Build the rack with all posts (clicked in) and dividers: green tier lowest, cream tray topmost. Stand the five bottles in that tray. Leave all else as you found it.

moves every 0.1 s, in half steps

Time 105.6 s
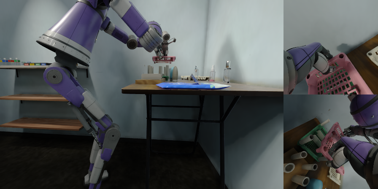C510 R536468502542590495512499599019t515529625i524565626m506561626r490543556e511457414 L557468563500600500487500401012t515471624i524441625m506445625r490458556e480433533

hold
R499500509498498501500 L495500509502498499500
R500500515 L492500516
R499500513498498501500 L494500516
hold
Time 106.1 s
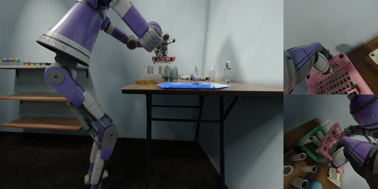C510 R536468504542591496511499599019t515529625i524564626m506561625r490543556e511457416 L556468565500600500488500401012t515471624i524441625m506445625r490458556e479433534

hold
hold
hold
R487502516497500499500 L487502516
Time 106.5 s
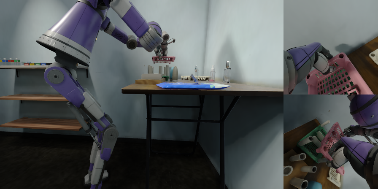C510 R536468504542591496511499599019t515529625i524565626m506561625r490543556e511457416 L556468565500600500488500401012t515471624i524441625m506445625r490458556e479433534

R474506530 L472506531502498499500
R462508544 L460510545
R462510544497500499500 L460510545499500498500
R472514531 L472512531
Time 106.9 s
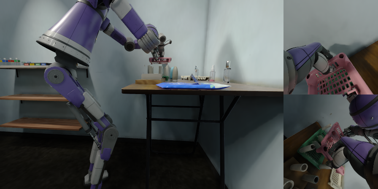C510 R530470512543590496511500599019t515529625i524565626m506561626r490543556e508458423 L549470573501600500489500401012t515471624i524441625m506445625r490458556e472436539

R484518518 L484516518502500499500
R494520507 L494520507
R499522503 L499522503
R500522500 L500522500
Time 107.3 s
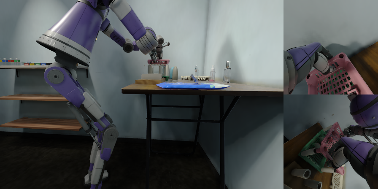C510 R528474514543590496511500599019t515529625i524565626m506561626r490543556e506459424 L547474575501600500489500401012t515471624i524441625m506445625r490458556e470439541

R500522500 L500520500
R500522500 L500520500
R501522497 L499520498
R501514497 Lt501485496i499509497m500505498r500499500
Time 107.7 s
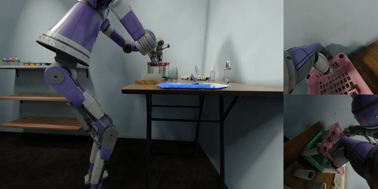C510 R528478514543590496511499599019t515529625i524565626m506561626r490543556e505460423 L547478575501600500489500401012t515471624i524441625m506445625r490458556e469440540

L502504499
hold
hold
R502504499498500501500t499513497i499493498m500497499 L500500500500500500500t500489497i498507498m499504498
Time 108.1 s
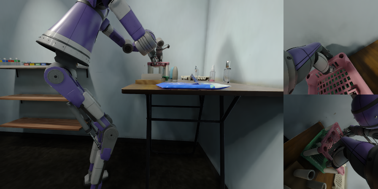C510 R528478514544590496511499599018t515529625i524565626m506561626r490543556e505460423 L547478575501600500490500401013t515471624i524441625m507445625r490457556e470440540

R502502499t500504499i500498499m500499500 Lt500496499i499502499m500501499
Rt500499500i500501500m500501500 L502500499t500501500i500499500m500499500
Rt500499500i500502500m500502500 Lt500501500
R500500500t500498500i500502500m500502500 L502498499t500502500i500499500m500499500
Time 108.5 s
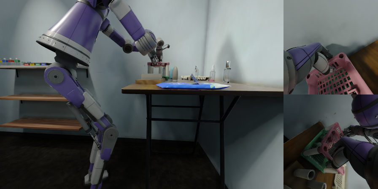C510 R528478514543590496511499599022t515528625i524566626m506562625r490543556e505460423 L547478575501600499490499401016t515472624i524439626m506443626r490457556e470440540

Rt500498500i500502500m500503500 L500498500t500503500i500498500m500498500
R500498500t500495500i500506500m500507500r500499502 L500498500t500506500i500494500m500493500r500501501
R500494500t500491500i500512500m500512500r500499505 L500494500t500511500i500488500m500482499r500501505
R500476500i500510500r500497506 L500476500t500510500i500487500m500482499r500503507
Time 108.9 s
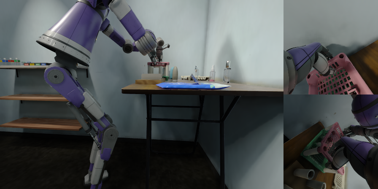C510 R528477514543590495511500599037t515521625i524575626m506572626r490542559e505460423 L547477575501600500489500401034t515480624i524430626m507431625r490458559e470440540

R500456494i500504500r500498506 L496458500500502500500t500505500m500488500r500502507
R496448469502500504500i500499500r500499505 L466456492500508500500t501500500i500497500m500496500r500501505
R491456441502502510500r500500504 L433466484500514500500r500500503e433524543
R486480413502504514500 L405482479501520502500t500499500
